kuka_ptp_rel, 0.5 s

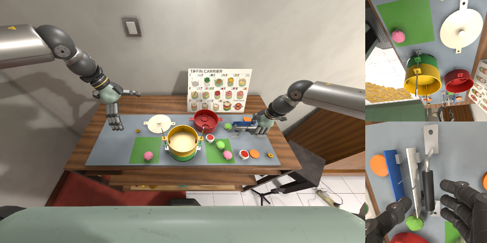R joints 102 65 -121 100 -60 -5 -56, 544 -415 110, 20 0 -98, -98 1 -20, 40, tips 0 -30 145, 23 28 147, 0 28 147, -23 28 147. L joints 126 53 -126 107 -61 34 -49, 510 236 281, -4 -37 -93, 97 -25 6, 126, tips 0 98 129, 23 -97 132, 0 -97 132, -23 -97 132. Torso joints 797. Base. Head 0 52. Camera 130 -1 696, 61 0 -79, 0 -100 0

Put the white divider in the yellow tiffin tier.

R: PTP_REL {A1 -3.73, A2 -1.12, A3 -0.47, A4 -1.87, A5 3.75, A6 -1.14, A7 -0.80}
R: GRIP(40.2)
L: PTP_REL {A1 0.03, A2 0.05, A3 0.00, A4 0.07, A5 -0.01, A6 -0.03, A7 0.02}
